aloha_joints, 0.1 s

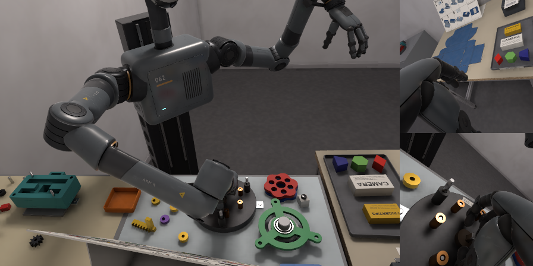R joints 91 57 -108 87 -34 67 69, 475 -80 26, 2 1 -100, -70 72 0, 19, tips 17 22 108, 26 70 109, 6 44 75, -13 40 67. L joints -1 64 56 123 80 -113 11, 371 504 281, 0 0 -100, -100 0 0, 96, tips 17 13 122, 29 -106 123, 6 -107 125, -18 -107 121. Torso joints 588. Base. Camera 941 -355 663, -73 36 -58, 52 85 -12
[-0.018, 1.113, 0.978, 2.149, 1.401, -1.975, 0.197, 1.00, 0.017, 0.013, 0.122, 0.029, -0.106, 0.123, 0.006, -0.107, 0.125, -0.018, -0.107, 0.121, 1.596, 0.991, -1.887, 1.527, -0.600, 1.176, 1.206, 0.20, 0.017, 0.022, 0.108, 0.026, 0.070, 0.109, 0.006, 0.044, 0.075, -0.013, 0.040, 0.067, 0.588, 0.000, 0.000, 0.000]

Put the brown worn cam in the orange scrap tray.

[-0.017, 1.113, 0.978, 2.150, 1.401, -1.975, 0.199, 1.00, 0.017, 0.013, 0.122, 0.029, -0.106, 0.123, 0.006, -0.107, 0.125, -0.018, -0.107, 0.121, 1.584, 0.986, -1.889, 1.521, -0.604, 1.166, 1.198, 0.20, 0.017, 0.022, 0.108, 0.026, 0.071, 0.109, 0.006, 0.044, 0.075, -0.013, 0.040, 0.067, 0.588, 0.000, 0.000, 0.000]
